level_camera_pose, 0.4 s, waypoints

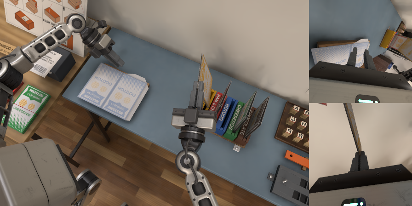R 120 622 331, 17 -15 97, -92 33 21, 4. L -139 825 539, 63 71 -32, 64 -70 -32, 21. Base. Camera 906, 0 91 41, 100 0 0
R530655333517485597408533521004 L465706385563571468564430468021 B500500500

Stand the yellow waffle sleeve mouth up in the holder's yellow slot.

R541665335542498591409503542000 L473709384560573469565432466024
